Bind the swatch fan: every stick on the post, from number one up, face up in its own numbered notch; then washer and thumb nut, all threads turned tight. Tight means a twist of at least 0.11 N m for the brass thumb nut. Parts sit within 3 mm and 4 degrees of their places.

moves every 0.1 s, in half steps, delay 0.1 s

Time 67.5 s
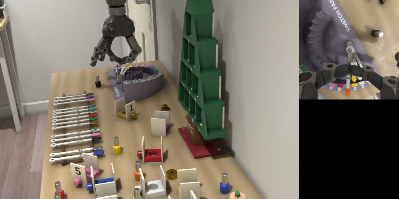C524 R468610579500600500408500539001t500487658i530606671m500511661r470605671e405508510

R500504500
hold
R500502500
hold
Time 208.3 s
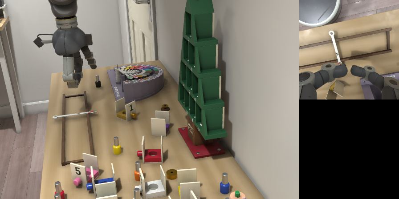C524 R435606512501600501493499600005t500484657i530625657m500513660r470624657e386456487

R478576471497480503500
R492558488499494501500
R500530497
R500508500
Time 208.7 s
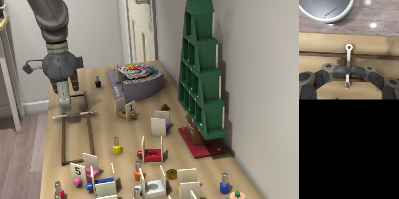C524 R431621506500600500480500598005t500484657i530625657m500513660r470624657e394462489

hold
hold
hold
hold
R500508500504500502500
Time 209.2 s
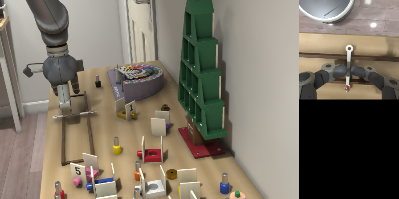C524 R431621506500600500480500598005t500484657i530625657m500513660r470624657e394462489

R501516499
R501516499504500502500
R500510500
R499504499
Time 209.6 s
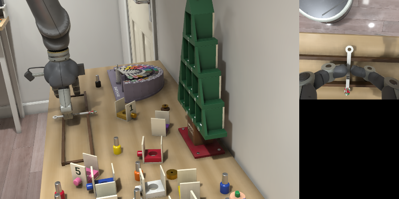C524 R431624506499600503480497598005t500484657i530625657m500513660r470624657e398464487

hold
hold
Rt500505500m500495500
hold
Rm500495500
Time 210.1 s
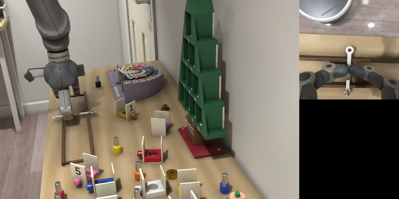C524 R431624506499600503480497598001t500487658i530625657m500511661r470624657e399464487

Rt500500499m500498499
R500498500t500499499i500498501r500498502
R500492500i500498502r500497503
R500480500i500496503r500496503
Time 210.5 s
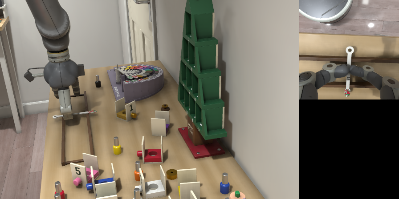C524 R431624506499600503480497598001t500486658i530623658m500510660r470623658e398463486

R500468500t500501500r500497503e473480498
R500472500e475482499
R497486500i500499501r500499501e489492500
Rr500501499e497498500
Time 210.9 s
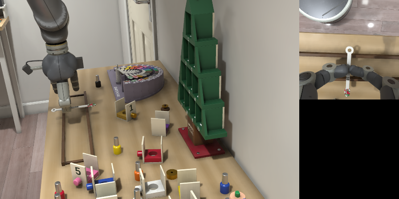C524 R431618506499600503480497598001t500486658i530620661m500510660r470620661e394460486

Rr500501499
Rr500500499
R504488504500502500500t500502499i500497502m500497498r500497502
R508468512500508500500t500503499i500494504m500496498r500494505
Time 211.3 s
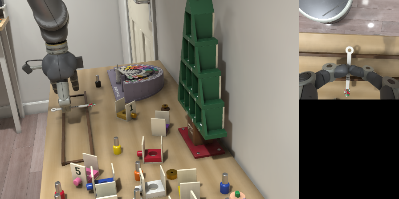C524 R431618506499600503481497598001t500486658i530619662m500510660r470619661e393459486

R517444527499522499500i500492506r500493505
R532424549497540500500t500503498i500493505r500492506
R550430577499558501500i500493505r500493505
R566458597499574501500i500494504r500493504
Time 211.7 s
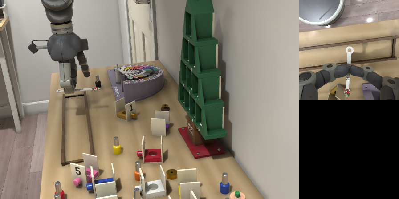C524 R438603517500600503510497599001t500486658i530610668m500510660r470611667e383456489

R574482609497584500500
R575496613497586500500
R573500610500586500500
R573502604500584500500e513598567
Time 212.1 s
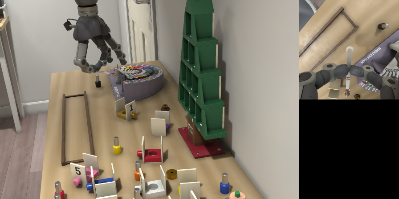C524 R454601541500600500569500572001t500487658i530606671m500510661r470606670e383473506

R566506594501574499500e518598554
R552516580501560499500
R538522555501542499500
R523524528501524499500
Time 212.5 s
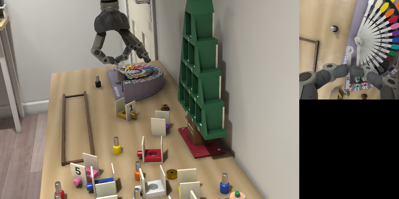C524 R466603559500600499594501533001t500487658i530606671m500510661r470606670e388494515

R511522509503510500500
R503518503
R500516500
R501514499
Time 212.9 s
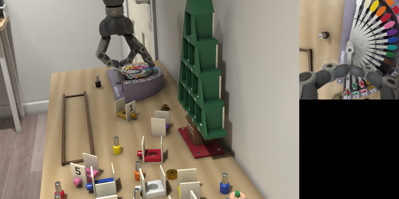C524 R467607560499600500596501529001t500487658i530606671m500510661r470606670e390497516

R501510499501500499500
R501506499
R499504499
hold
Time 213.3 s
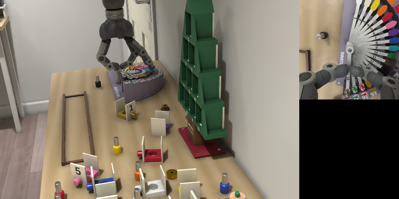C524 R467609560500600500596500529001t500487658i530606671m500510661r470606670e390498516

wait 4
R500502500
R500504500
R500504500
R500504500
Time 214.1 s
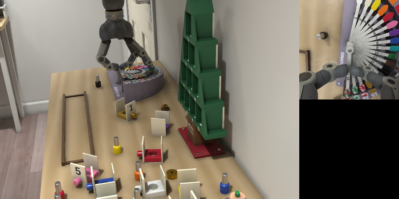C524 R467610560500600500596500529001t500487658i530606671m500510661r470606670e390498516

R500504500
R500504500
hold
hold
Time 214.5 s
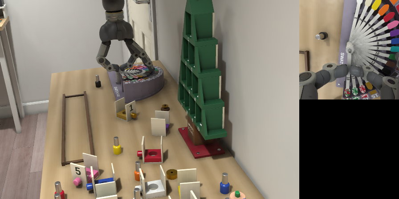C524 R467611560500600500596500529001t500487658i530606671m500510661r470606670e390499516

hold
Rt500501500m500498499
Rt500499500m500499500
Rt500498500m500502500
R500498500500502500500t500497500m500503500
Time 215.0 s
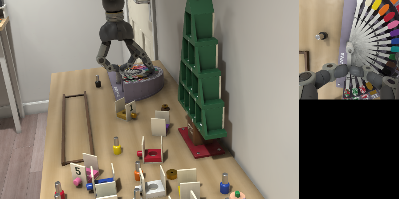C524 R467611560500600500596500529001t500486658i530606671m500510661r470606670e390499516

R501486499t500493500i500505497m500508500r500505497
R500470497t500493500i500511492m500509500r500511493
R505464487500492500500i500514490r500512492
R511466473501482499500i500512491m500503500r500511492
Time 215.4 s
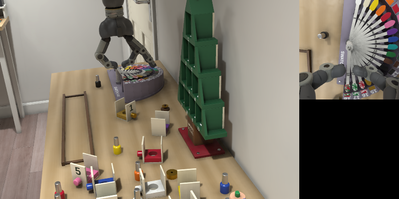C524 R467605559500600500595500530017t500479658i530616664m500519661r470615664e390495515

R522480450501468499500i500508494r500509493
R531492430501456499500i500504496
R540500414503446497500e532460462
R547500404503438497500i500503497e543460452
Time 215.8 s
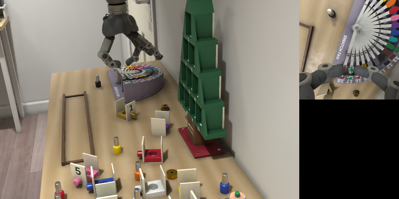C524 R473603547501600502584498554019t500478658i530622660m500520661r470623658e392488510

R556500401504436499500r500501499e557468441
R567502405504438499500i500505496
R582508412504440499500i500505496
R592520423504442499500i500503497
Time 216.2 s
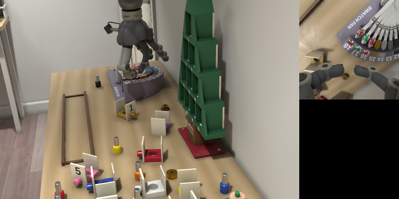C524 R489604524501600507543494590019t500478658i530624657m500520661r470624657e409482494

R584550441503454500500i500500499
R568576458503468500500i500501499
R540574479503482500500i500503497
R516554493i500503497
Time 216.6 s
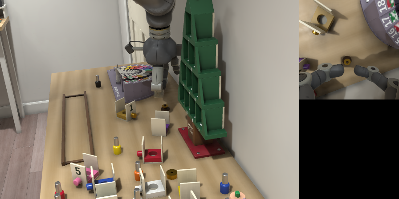C524 R504617514498600509518492598019t500478658i530622659m500520661r470624657e425496485

R503528500i500504497
R499508501i500504496
Ri500503497
Ri500501499
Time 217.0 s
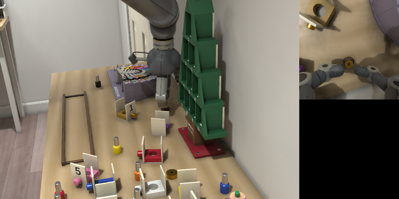C524 R504621514498600509518492598019t500478658i530625657m500520661r470624657e426498485

R500502500
R501512501
R501520504
R501520504
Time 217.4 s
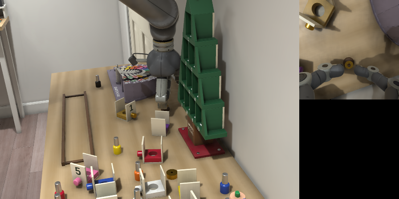C524 R504623514498600509518491598019t500478658i530625657m500520661r470624657e426499485

R499514501
hold
hold
hold
Rt500505500m500494500
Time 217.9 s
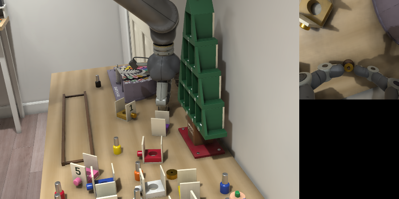C524 R504625515498600509518491598019t500478658i530625657m500520661r470624657e427501485

hold
Rt500505500m500494500
Rt500504500m500494499
Rt500499499i500498502m500498498r500499501
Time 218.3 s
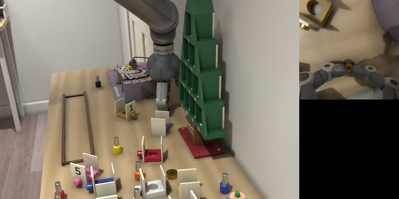C524 R504625515498600509518491598009t500482658i530625657m500515661r470624657e427501485

Rt500499499i500496503m500498498r500497503
R500498500i500495504r500495504
R500492500i500496504
R500486500e494494505
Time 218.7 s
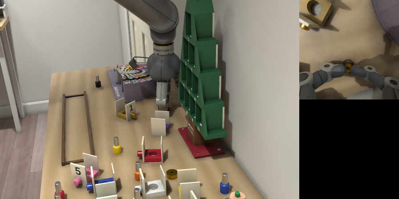C524 R504624515498600509518491598009t500481658i530620660m500514660r470620661e427500485

R500480500i500498502r500499501
R500484500i500499500r500499501
R501492499
Ri500499500
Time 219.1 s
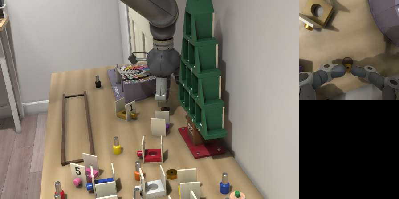C524 R504621515498600509518491598009t500481658i530618662m500514660r470619662e426499486

hold
hold
R494478505i500499501r500498501
R488454514500504500500t500501499i500498502r500497502
R475428535497514500500t500502499i500497503r500497503
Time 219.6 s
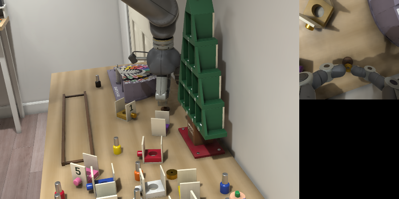C524 R504618516499600509518491598009t500481658i530617663m500514660r470617663e424495486

R460422557497522500500i500497503r500497502
R445442579494530500500i500497502r500497502
R433472592493536501500i500498501m500498500r500499500
R429490602496538501500r500499500e433504566
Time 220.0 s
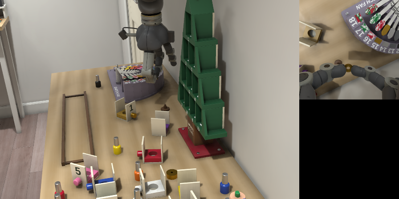C524 R494604529500600507537494593009t500482657i530614666m500514660r470613666e411487496

R427498601496538501500
R427500601496538501500
R429500602496538501500
R433500595496536501500
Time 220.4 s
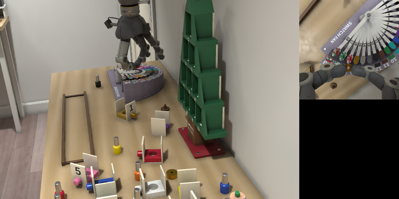C524 R478603552501600503563497578009t500482657i530613666m500514661r470612666e398492509

R439502584496532501500
R454506562499524501500
R472512540499516501500
R487514518
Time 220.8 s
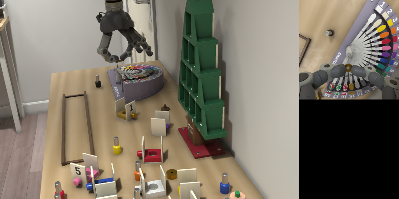C524 R465604568500600500579500562009t500482657i530613666m500514661r470612666e391498515

R496514507501502501500
R499514501503500500500
R500512500
R500512500
